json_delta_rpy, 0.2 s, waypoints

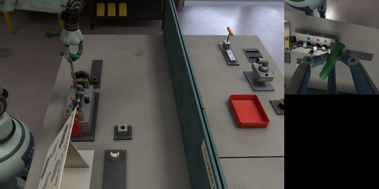R 263 257 259, -13 -3 -99, 35 93 -7, 4, tips 0 -12 147, 9 6 147, -5 4 146. Base. Camera 497 -758 977, 6 73 -68, 100 -6 3

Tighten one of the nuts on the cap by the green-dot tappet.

{"arm": {"position": {"x": -0.7, "y": 1.0, "z": 0.0}, "rotation": {"roll": 0.0, "pitch": 0.0, "yaw": 29.0}, "grip": 0.00, "thumb": {"thumb_x": 1.0, "thumb_y": 13.9, "thumb_z": -7.8}, "index": {"index_x": -10.0, "index_y": -12.0, "index_z": -8.0}, "middle": {"middle_x": 4.9, "middle_y": -4.9, "middle_z": -3.7}}, "base": {"forward": 0.0, "left": 0.2, "turn_left": 0.0}}
